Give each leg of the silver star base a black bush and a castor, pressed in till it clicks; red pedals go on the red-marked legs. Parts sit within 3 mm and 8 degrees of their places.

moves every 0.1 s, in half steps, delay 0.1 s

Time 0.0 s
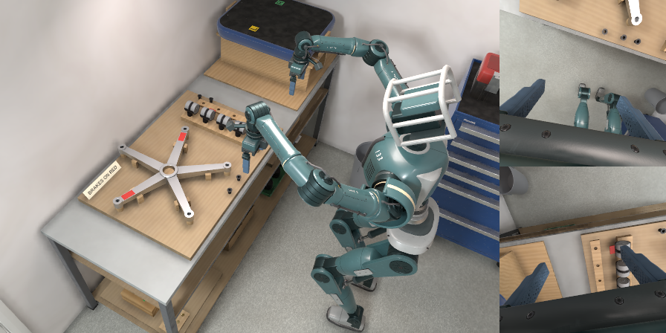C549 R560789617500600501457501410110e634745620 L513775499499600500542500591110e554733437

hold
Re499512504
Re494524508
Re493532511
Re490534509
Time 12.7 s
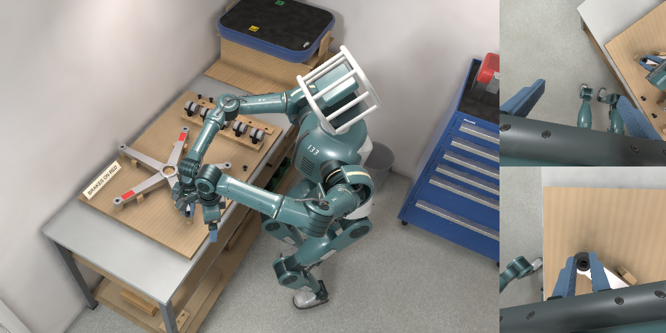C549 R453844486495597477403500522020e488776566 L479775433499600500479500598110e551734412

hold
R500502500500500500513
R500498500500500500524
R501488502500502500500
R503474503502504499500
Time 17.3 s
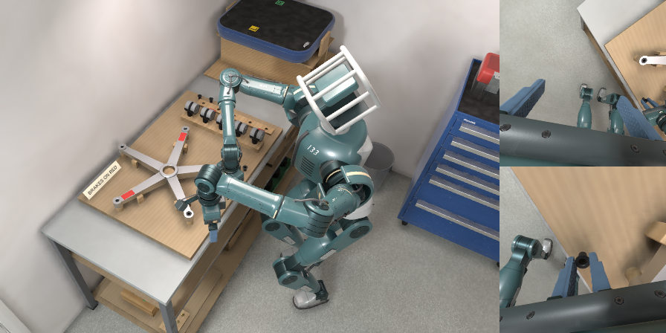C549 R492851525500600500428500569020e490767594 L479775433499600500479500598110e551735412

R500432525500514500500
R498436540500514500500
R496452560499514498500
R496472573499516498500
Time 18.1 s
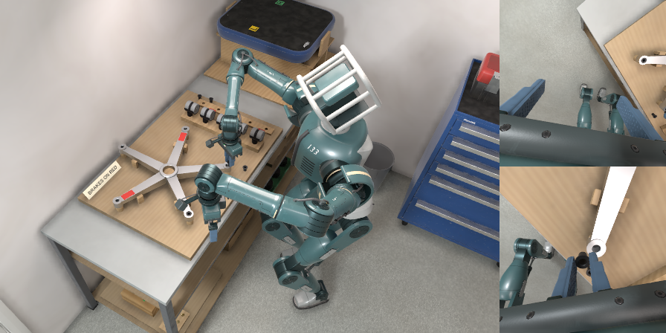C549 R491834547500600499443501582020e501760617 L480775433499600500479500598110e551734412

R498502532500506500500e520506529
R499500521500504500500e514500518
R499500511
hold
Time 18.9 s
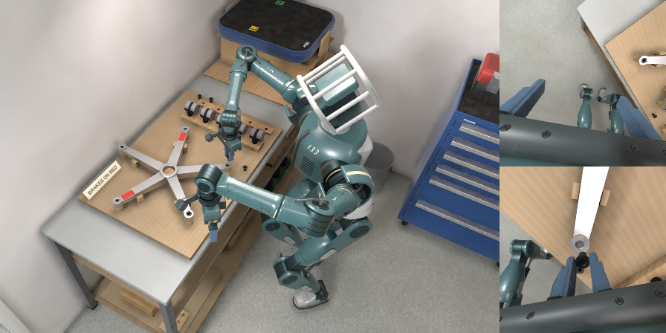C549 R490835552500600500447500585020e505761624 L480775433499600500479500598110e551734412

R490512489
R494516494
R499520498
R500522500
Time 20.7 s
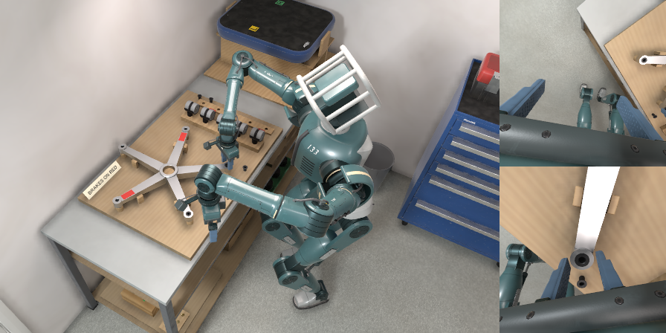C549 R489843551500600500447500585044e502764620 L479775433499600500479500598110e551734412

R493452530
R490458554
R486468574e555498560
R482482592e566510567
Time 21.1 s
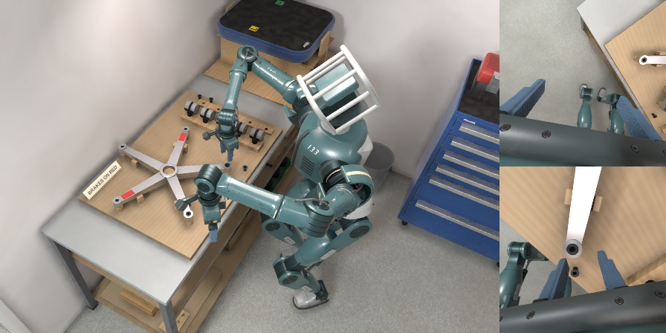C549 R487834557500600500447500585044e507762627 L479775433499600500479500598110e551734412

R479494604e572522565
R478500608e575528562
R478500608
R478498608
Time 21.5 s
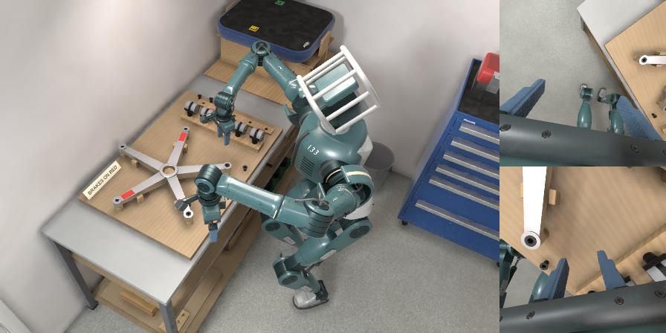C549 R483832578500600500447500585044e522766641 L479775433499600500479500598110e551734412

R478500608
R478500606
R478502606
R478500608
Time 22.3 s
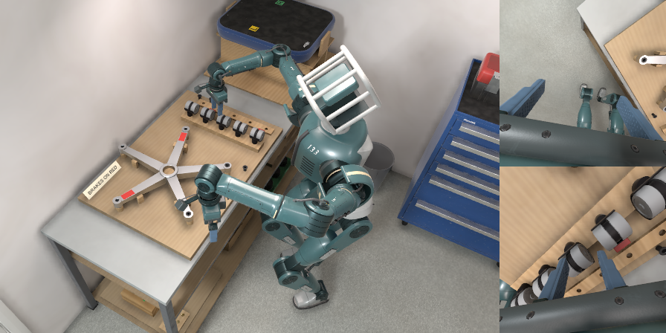C549 R474832623500600499447501585044e543776651 L479775433499600500479500598110e551734412

R478500606
R478500606
R478502606
R478508600
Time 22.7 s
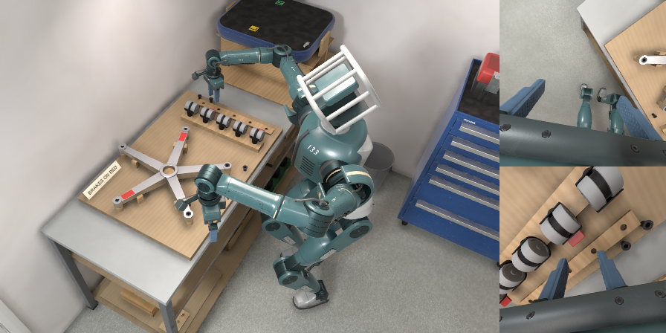C549 R469832645500600499447501585044e544776652 L479775433499600500479500598110e551734412

R480518588501500502500
R483532571
R487542550
R491544530e479492492 Le498500501
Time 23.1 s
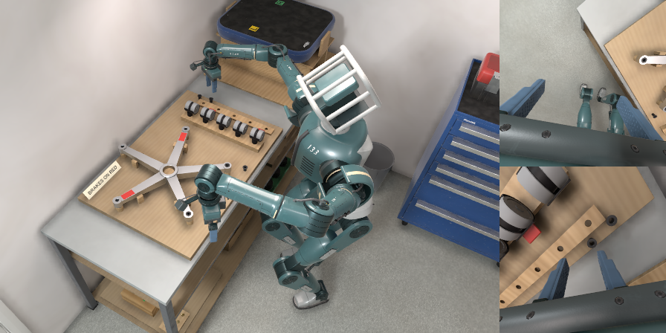C549 R466835664500600499447501585044e539775650 L479775433499600500479500598110e551734412

R495540516
R496528508
R501522502
R500510500
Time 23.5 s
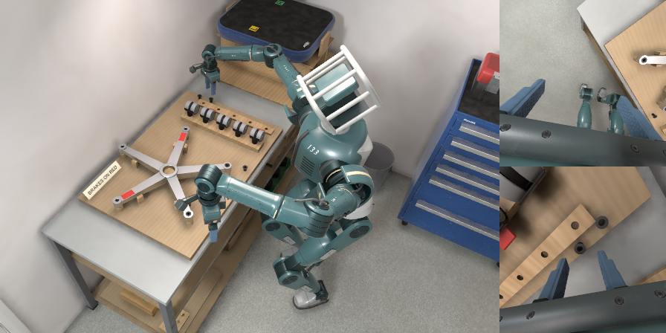C549 R465844669500600500447500585044e535774648 L479775433499600500479500598110e551734412

R499504498
hold
hold
R503510495
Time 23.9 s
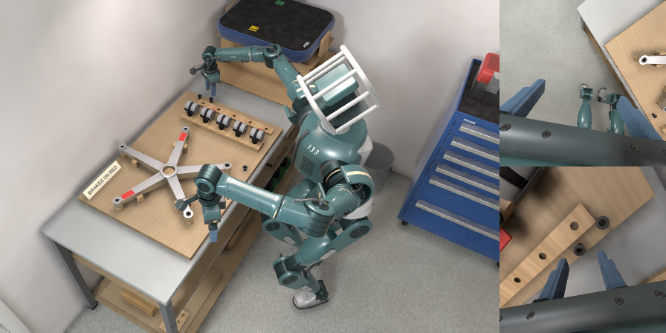C549 R465845669500600500447500585044e535774648 L479775433499600500479500598110e551734412

R503522491
R503532491
R502534493
R501532497
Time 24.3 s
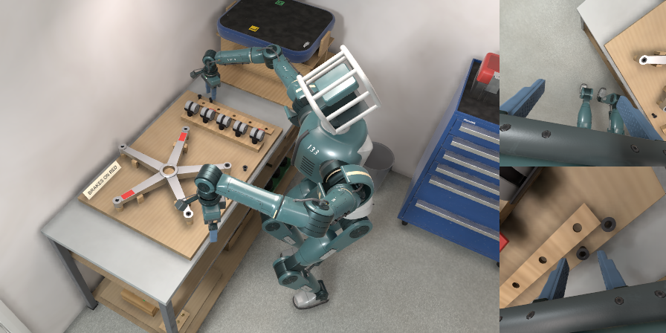C549 R465850667500600500447500585044e535775648 L479775433499600500479500598110e551734412

R500526500
R500518500
R500510500
R500504500
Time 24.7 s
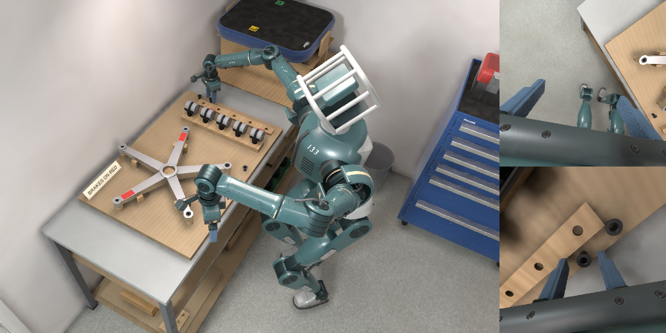C549 R465855667500600500447500585044e534775648 L479775433499600500479500598110e551734412

hold
hold
R500500500500502500460
R500500500500502500460
R500500500500500500460
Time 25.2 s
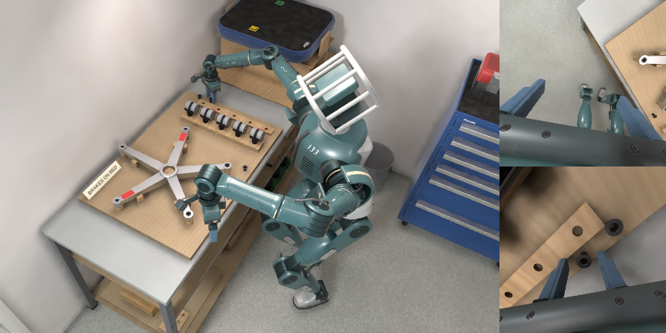C549 R465855667500600500447500585042e534776648 L479775433499600500479500598110e551734412

R500500500500500500467
hold
hold
hold
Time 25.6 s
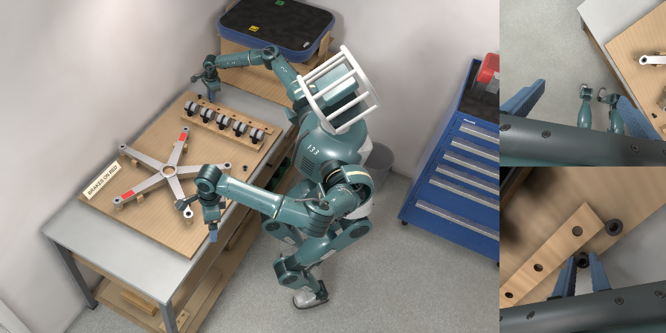C549 R465855667500600500447500585020e534776648 L479775433499600500479500598110e551734412

hold
R500486500
R500470500500498500500
R499452498500496500500
R499438496500494500500
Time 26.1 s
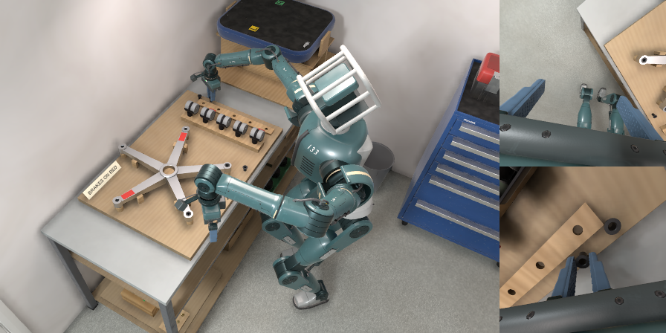C549 R465852667500600500447500585020e535775648 L479775433499600500479500598110e551734412

R494422489500494500500
R494414481500492500500
R490416468502492499500
R483428455499492498500
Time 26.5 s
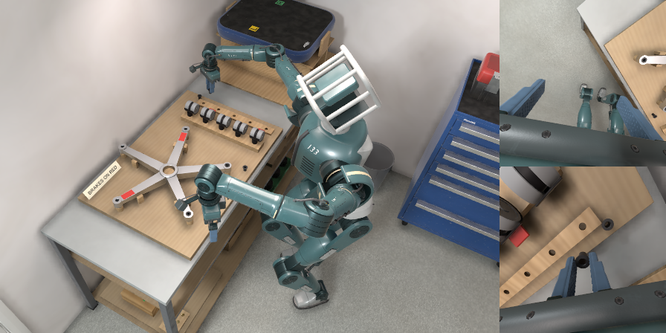C549 R464837665499600500443500582020e538774649 L479775433499600500479500598110e551734412

R476448440499492498500
R471468430500492500500
R468484416500492500500
R465496406500492500500
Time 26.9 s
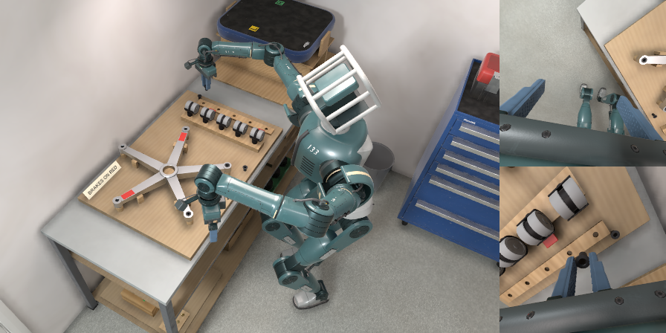C549 R460825653500600500439500579020e535772648 L479775433499600500479500598110e551734412

R462500401500492500500
R462500401500492500500
R462500403500492500500
R463502405498492501500e449482466
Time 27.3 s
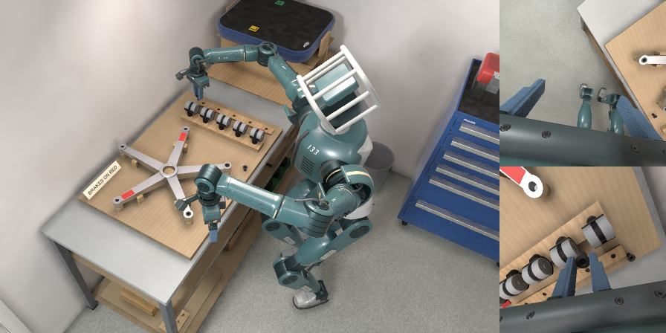C549 R452824633500600501434499575020e526769644 L479775433499600500479500598110e551734412

R465506411498492501500e450482464
R467510418500492500500
R474520433500494500500
R480528445498494501500
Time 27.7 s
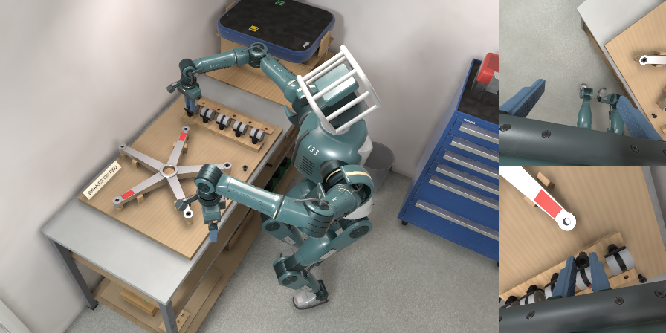C549 R445826614500600501430499571020e516766636 L479775433499600500479500598110e551734412

R486534464
R491534480500496500500
R495528491
R499518496
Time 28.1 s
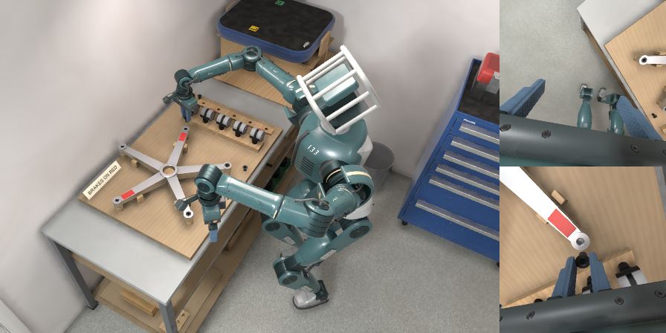C549 R441832606500600500427500569020e511767632 L479775433499600500479500598110e551734412

R500508500
R501502502
hold
hold
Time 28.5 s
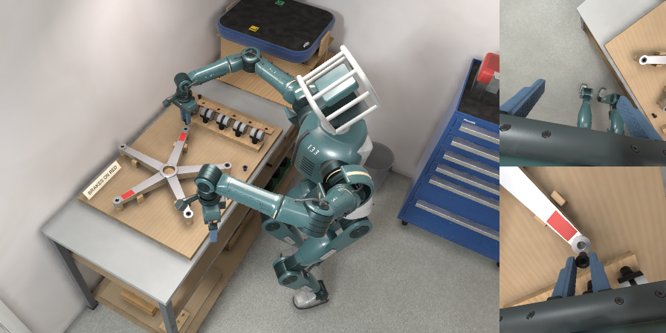C549 R441835605500600500427500568020e510768631 L479775433499600500479500598110e551734412

R496504495
R492510488
R492518490
R496522495
R499524498
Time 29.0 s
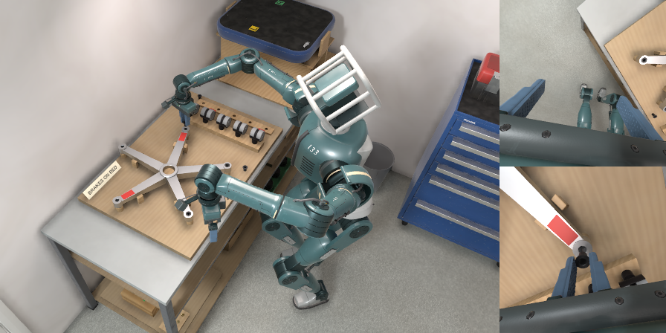C549 R440837604500600500427500568020e509768630 L479775433499600500479500598110e551734412

R499524498
R500524500
R500524500
R500520500
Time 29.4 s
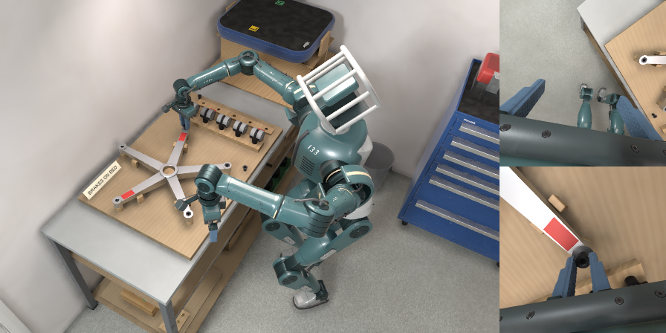C549 R440842603500600500427500568020e508770630 L479775433499600500479500598110e551734412

R500514500
R500508500
hold
L498500501
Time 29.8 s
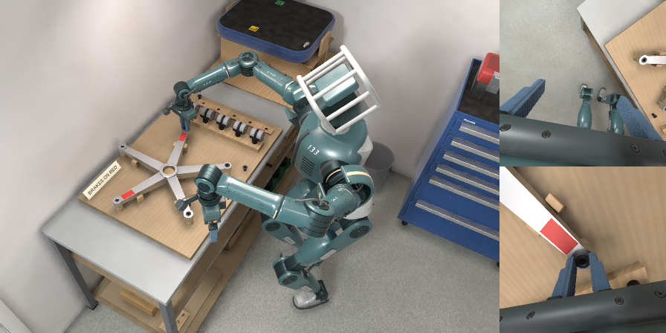C549 R440844603500600500427500568020e508771629 L480775433499600500479500598110e551734412

hold
R500504500500500500513
R500502500
R500498500497498499540
R502486499497498499540
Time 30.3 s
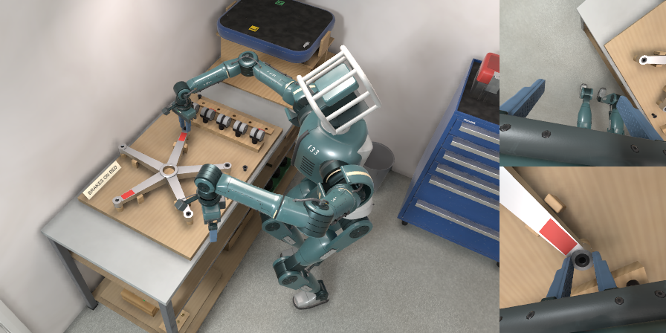C549 R440844604500600500427499568034e508771629 L479775433499600500479500598110e550734412

R503470503500498500532
R509458510501494502500
R519456521499490503500
R535462537497486503500
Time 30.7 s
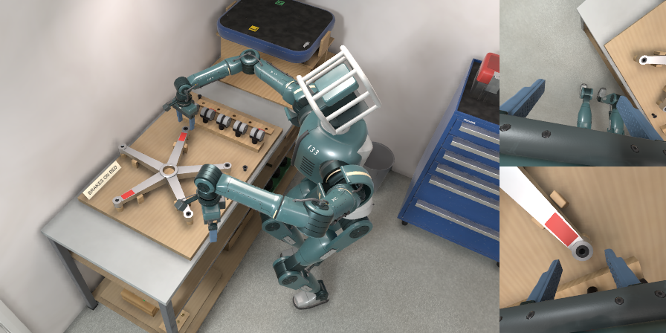C549 R441838605499600500425500566070e510770631 L479775433499600500479500598110e550734412

R548472552496486501500
R555486560498484501500
R556494562498484501500
R552500557496486501500
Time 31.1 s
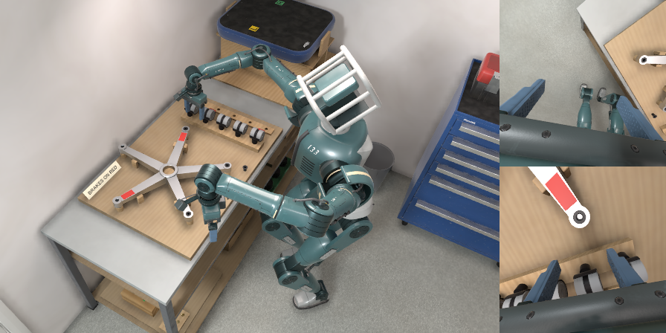C549 R451833616498600498418500557071e521770640 L479775433499600500479500598110e550734412

R545500548498488501500
R538500538498490501500
R529500531498492501500
R520500523500494500500
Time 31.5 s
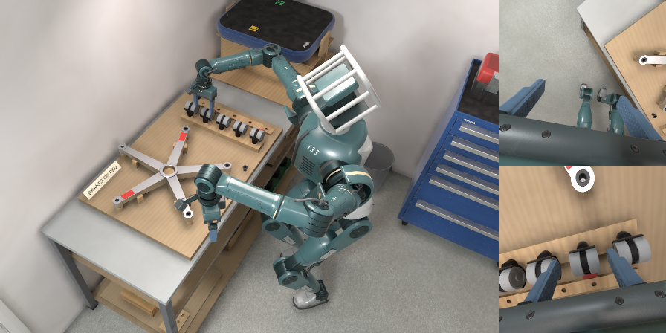C549 R460833625497600495413500550071e533773647 L479775433499600500479500598110e550734412

R513500515500496500500
R506500506
hold
hold
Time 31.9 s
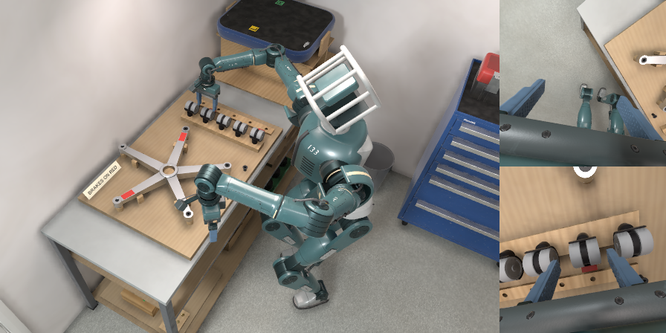C549 R463833628497600495412500548071e537774649 L479775433499600500479500598110e550734412

R497512499
R497526499
R500540500
R500544500
R500544500
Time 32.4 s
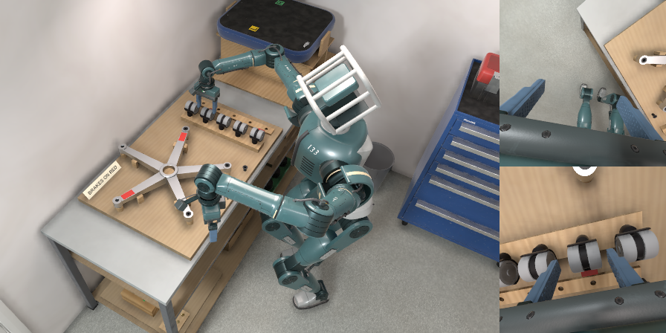C549 R462838628498600495412500548071e536774649 L479775433499600500479500598110e550734412

R498538501
R500532500
R500524500
R500518500
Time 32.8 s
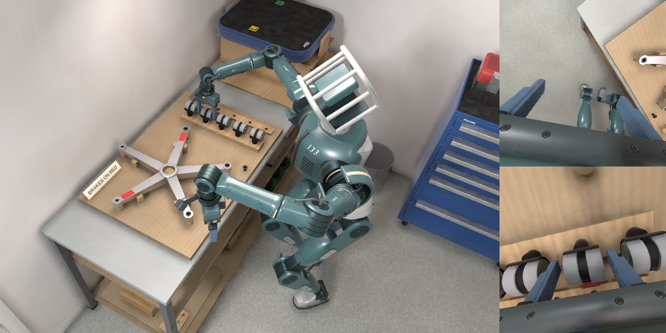C549 R462846628498600495412500548071e535775648 L479775433499600500479500598110e550734412

R500512500
hold
hold
R500500500500500500460
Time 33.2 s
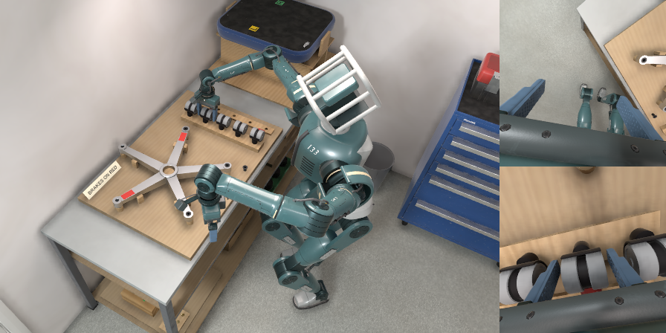C549 R462849628498600495412500548071e534776648 L479775433499600500479500598110e550734412

R500500500500500500460
R500500500500500500460
R500500500500500500460
R500500500500500500460
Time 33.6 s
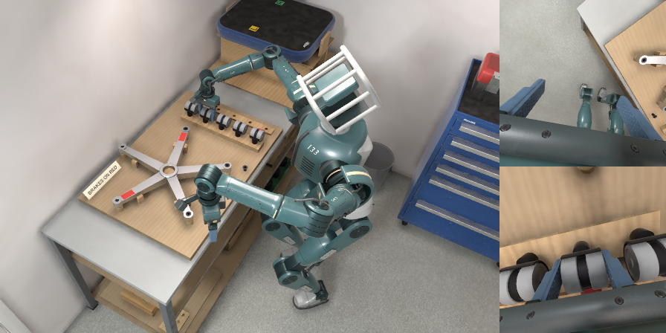C549 R462849628497600495412500548053e534776648 L479775433499600500479500598110e550734412

R502500499500500500490
R502500499500500500490
R502500499500500500490
hold
